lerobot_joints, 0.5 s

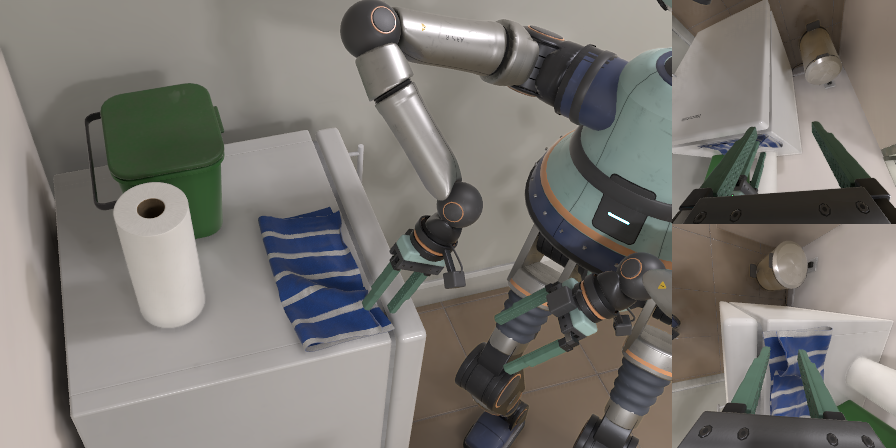R joints -62 144 39 128 -120 67 42, 414 -243 53, 40 -27 -87, 72 -50 48, 40. L joints 90 24 -116 132 24 -56 84, 354 -43 64, 46 -54 -71, 76 65 -1, 80. Torso joints 352. Camera 1081 198 1113, -53 -42 -74, -64 77 1
{"right_j1.pos": -61.7, "right_j2.pos": 144.0, "right_j3.pos": 38.6, "right_j4.pos": 128.4, "right_j5.pos": -119.7, "right_j6.pos": 66.6, "right_j7.pos": 42.4, "right_grip.pos": 50, "left_j1.pos": 90.0, "left_j2.pos": 24.4, "left_j3.pos": -116.1, "left_j4.pos": 131.9, "left_j5.pos": 23.8, "left_j6.pos": -56.0, "left_j7.pos": 84.4, "left_grip.pos": 100, "t1.pos": 352.2}

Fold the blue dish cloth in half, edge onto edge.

{"right_j1.pos": -59.7, "right_j2.pos": 141.5, "right_j3.pos": 42.1, "right_j4.pos": 121.4, "right_j5.pos": -105.2, "right_j6.pos": 65.9, "right_j7.pos": 42.5, "right_grip.pos": 43, "left_j1.pos": 90.0, "left_j2.pos": 24.4, "left_j3.pos": -116.1, "left_j4.pos": 131.8, "left_j5.pos": 23.8, "left_j6.pos": -56.0, "left_j7.pos": 84.4, "left_grip.pos": 100, "t1.pos": 352.1}
